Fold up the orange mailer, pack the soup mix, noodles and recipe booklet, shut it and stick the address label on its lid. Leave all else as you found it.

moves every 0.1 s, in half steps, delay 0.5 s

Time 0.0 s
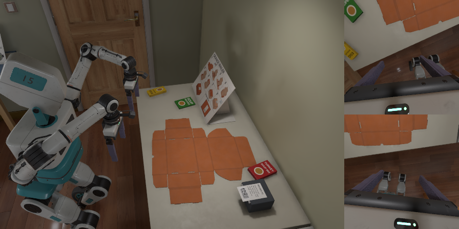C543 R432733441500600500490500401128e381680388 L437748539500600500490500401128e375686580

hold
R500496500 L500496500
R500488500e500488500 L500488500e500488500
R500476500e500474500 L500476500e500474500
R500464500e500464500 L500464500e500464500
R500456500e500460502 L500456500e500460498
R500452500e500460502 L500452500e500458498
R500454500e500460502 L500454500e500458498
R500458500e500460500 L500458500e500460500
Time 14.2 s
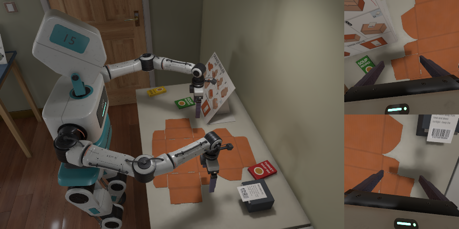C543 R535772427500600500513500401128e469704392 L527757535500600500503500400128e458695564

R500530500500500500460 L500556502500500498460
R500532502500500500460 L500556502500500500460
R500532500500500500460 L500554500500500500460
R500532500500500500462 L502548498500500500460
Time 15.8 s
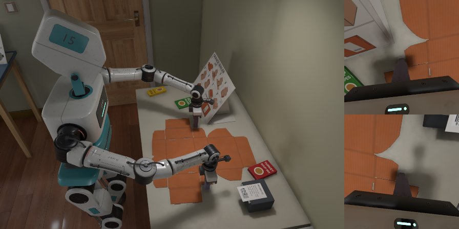C543 R535792427500600500513500401000e468714395 L527792535500600500502500400000e458711560

R497460518505500472500 L499458482499498470500e472478555
R497458524505508482500 L499458476499490482500
R497456530504516494500 L501456470498484494500
R497456538502514500500 L503458460496488500500
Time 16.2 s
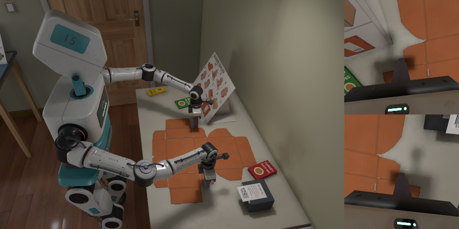C543 R535791428504600499512499401000e467713393 L527791533504600501502501400000e457710562

R496460548502506502500 L503460454496494500500
R496468556504502506500 L502470444496498504500
R496482560504500510500 L504480440494500508500
R498506554507496516500 L506504446491504516500
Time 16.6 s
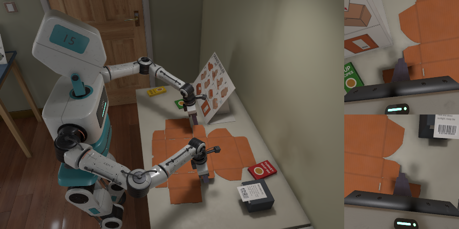C543 R534782431523597501507499400000e464711380 L527782530523597503508501400000e452706573

R497526546509492524500 L505526456489508522500
R499536542513492526500 L505538460485508522500
R497538540515494522500 L505538460483506521500
R495540538514496512500 L503538460482504511500
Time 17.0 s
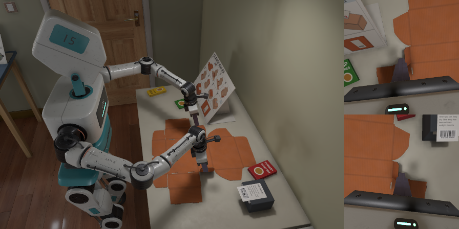C543 R534774442520598501502501400000e467708386 L528774520521598502512499401000e455703568

R497542534514498504500 L503542464484502503500
R499546526512500502500 L501546476488500498500
R498540514508500500500 L500540486494498498500e496516498
R496486498498500498500 L496488502502500500500
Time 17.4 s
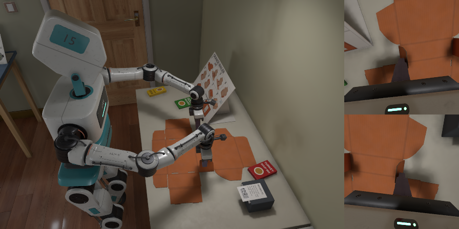C543 R533779452502600509507509401000e470709401 L529780510504600491508491401000e461706555

R487430482488500498500e507462468 L484432515512500500500
R459428475486500498500e504466442 L455428517514500500500
R429456470486500500500e494482422 L427454518514500502500
R417484459488502500500 L413484529512498502500
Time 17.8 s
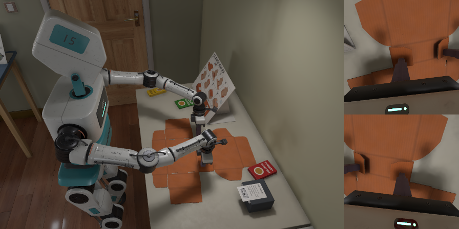C543 R532789459498598519507519402000e469714409 L529789503501598481507481402000e461712549

R414504447490502500500 L407504539510498502500
R414518439492504502500 L405518547506498504500
R416524435 L406524553504496504500e452500574
R416526433496504502500 L408528555504496504500
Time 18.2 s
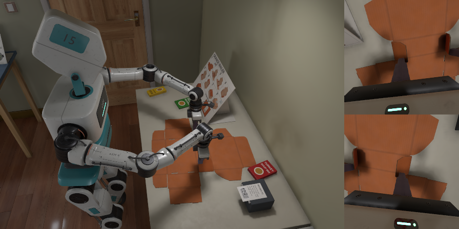C543 R526778455499599512508512401000e469710401 L522778505502599488507488401000e461707555

R416526433496504502500 L408526555504498502500
R418526433494502502500e450502428 L408526555504496502500
R420526435494502502500e448498432 L412526553506496502500
R440520450e458500451 L433520540
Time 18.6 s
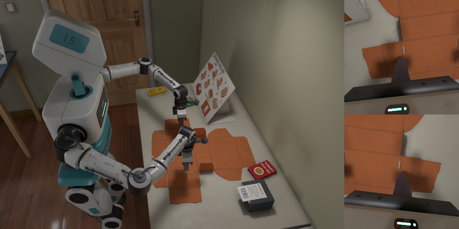C543 R507779443500600505506505400000e464711381 L502779514501600495509495401000e453706572

R463512471498502502500e475500473 L461512523
R486506486 L482506511
hold
hold
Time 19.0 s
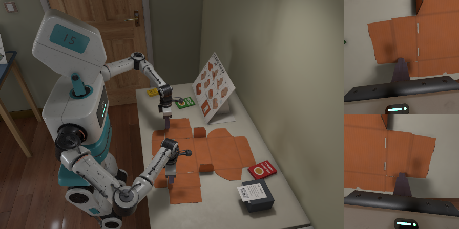C543 R489784428501600501504501400000e454713364 L482785526501600498512498401000e440706587

hold
R498520498 L498520500
R496538500 L496538498500498500500
R496528508 L498528488
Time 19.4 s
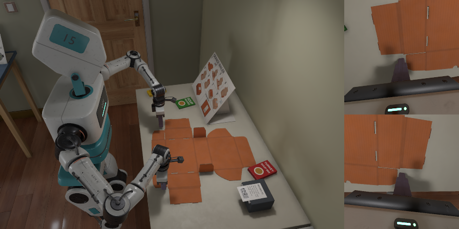C543 R482787423500600500502500400000e447713356 L474787531501600499512499401000e432706593

R501504516500500502500 L501504482500500502500
R500488514500500512500 L502490486498500512500
R500474508499500522500 L502476494497500522500
R500466510501500528500 L502466488495500528500
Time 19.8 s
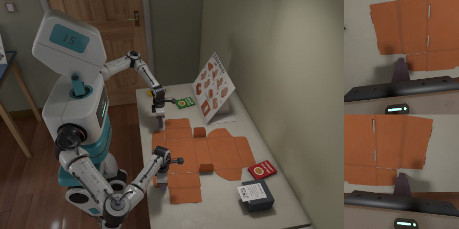C543 R481790422500600500502500400000e447714356 L473790531500600500512500401000e432707593

R499460516501498528500 L501460484495502528500
R499456524503490518500 L503456476497510518500
R499456530502482506500 L503454470496518506500
R497458538502486502500 L503456462498514500500
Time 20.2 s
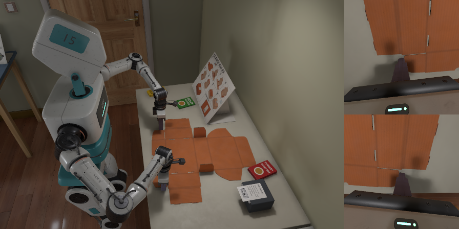C543 R481790424493600499502499400000e449715359 L473791529494600500513500401000e435709590

R498460548502492500500 L505462454498508498500
R496468556504498496500 L504470444496504496500e523484477
R496482560506500492500e515492522 L504480440494500492500
R496504552509504484500 L504502448493494484500
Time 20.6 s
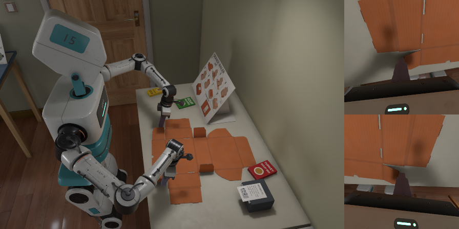C543 R481782427478597498508499400000e455713365 L474782526478597499507501400000e442707585

R495526544513508478500 L503526456491490476500
R495536540517508477500 L501536460487492474500
R497536540519506479500 L503536460485494476500
R497538540518504489500 L503538462484496487500
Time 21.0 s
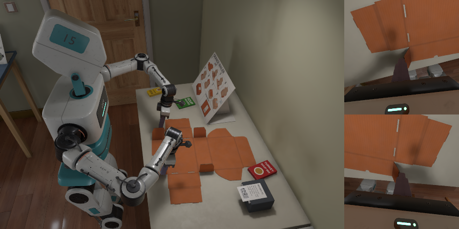C543 R480774438480598498512500401000e459711372 L474774515480598499502499400000e447703580

R497542536514502498500 L503540464486500494500
R499546526512500502500 L503546474488500498500
R500540514508500502500 L503540484492500500500
R506486498498500500500 L506486504502500500500
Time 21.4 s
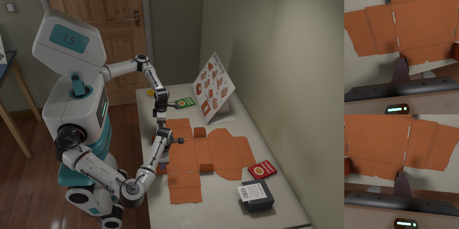C543 R480779447496600509508509401000e459713371 L475780506497600491507491401000e447706580

R518432485490500498500 L517432517510500500500
R547428480484500499500e529450521 L543428527516500501500e524454485
R573456476484500499500e529458529 L567456536516500503500e527462475
R572486452488498500500 L564486558512502502500
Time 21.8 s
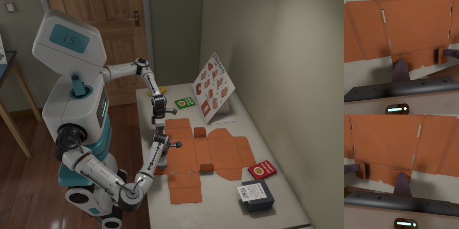C543 R479789454498598519507519402000e456720371 L476789499502598481507481402000e445712580

R556504424492498500500 L545504583508502500500
R541514407494498498500 L527514599506502500500
R535520401494496498500 L521520603506504500500
R535522397 L519522605506504500500
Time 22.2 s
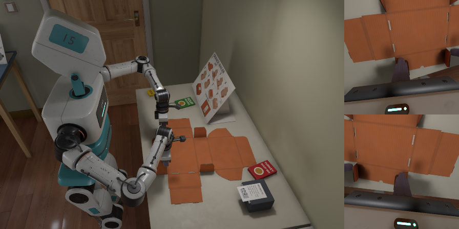C543 R487778451499599511507511401000e459714373 L482778503501599489507489401000e448707578

R535522397496498498500e471492459 L517522607e461494537
R535520397494496498500 L517522607504502500500
R533518403494496498500 L519520601506504498500
R526518421 L515518582
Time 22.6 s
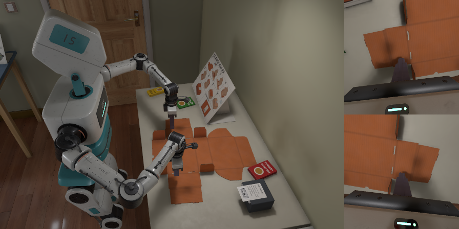C543 R498779434499600505509505401000e458711369 L492779522500600495506495400000e445704582

R518512443 L510510558504502500500
R511506470498500500500 L505504530
L502502508
hold
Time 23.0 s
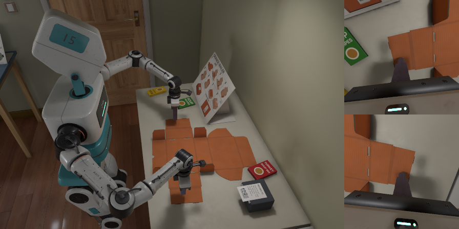C543 R506783411500600502512502401000e452710360 L496784545500600498503498400000e437704590

L500500500
hold
hold
R502526502 L504526500
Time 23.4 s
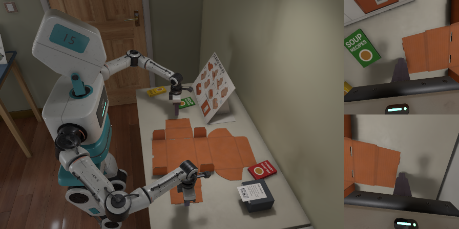C543 R509786401499600501513501401000e449710357 L498786556500600500502500400000e433705593

R506546504 L506548500
R502534512 L506534490
R501506520500500496500 L503506482500500498500
R499488518502500488500 L501490484500500488500
R500474508503500478500 L502476490499500478500
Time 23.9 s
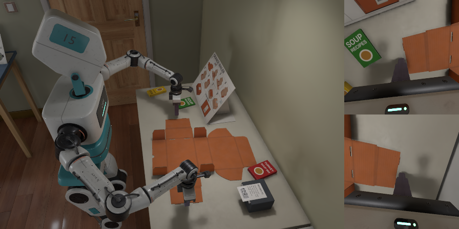C543 R509786401499600500513500401000e449710357 L498786556500600500502500400000e433705593

R498462512505498472500 L502462486499500470500e459480531
R497458518505500472500e467478463 L501456480499500470500
R497456526505508482500e485482482 L501454474497492482500
R497456534504514494500e506488502 L501454466496484492500
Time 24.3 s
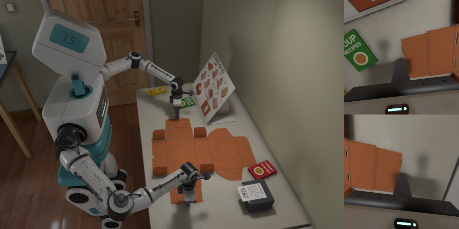C543 R510792403501600500513500401000e450713359 L499792554501600500502500400000e435707591

R497458542504512500500 L503456458496488498500
R496460552504506502500 L502460450496494502500
R494468560506502504500 L504468440494498504500
R494482562510498510500 L504482436490502508500
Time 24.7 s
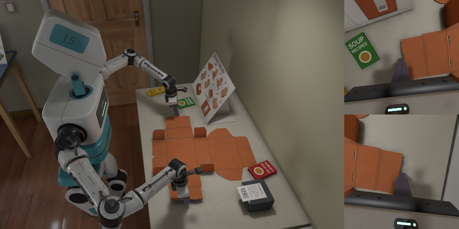C543 R510785404519598501511498401000e443710352 L499785553520598502503502400000e427704597

R496510554515494518500 L504506444482506515500
R499530542521490523500 L505528458475510521500
R499540530523490525500 L503540472473510523500
R499544518521494523500 L503544482475506519500
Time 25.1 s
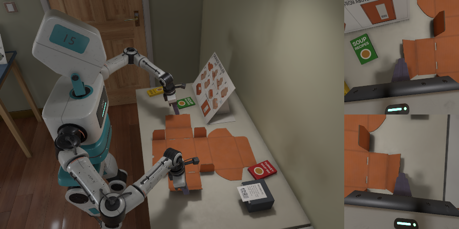C543 R509775412522598500503499400000e446708354 L499775546522597503512500401000e430702595

R500546500512498514500 L500546500486504510500e504516494
R500542486 L498542512
R500512490496500500500 L498510506504500500500
R500476504488500500500 L500476496512498500500
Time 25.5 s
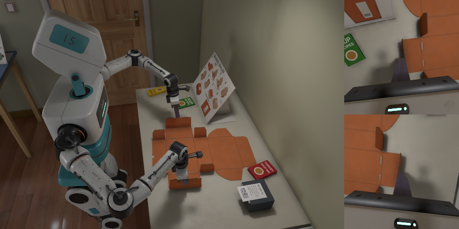C543 R508776423510599511506510401000e451710360 L500776535511599491509490401000e436704590

R501454520482500499500 L501454482518500501500
R499446530480500497500 L501446472520500501500
R497442544480500497500 L503442458520500501500
R496442556482500499500e540462555 L504444444518500501500
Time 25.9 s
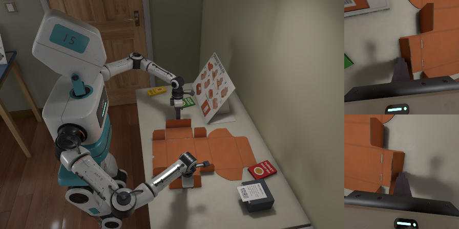C543 R508785424499598521507521402000e452714362 L500785534502598479507479402000e437707589

R494454570 L508454430512500500500
R495466580 L507466420
R495486584500500500500 L507486416e536488447
R494502578 L506502422
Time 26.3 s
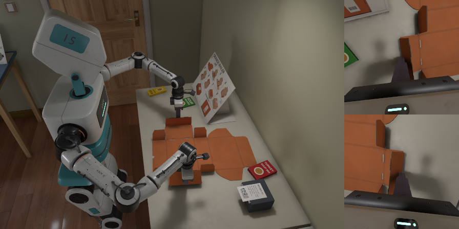C543 R508777426499600509507509401000e456710367 L500777531500600491507491401000e442704585

R498508548 L502506452
L501504484
hold
L500502500
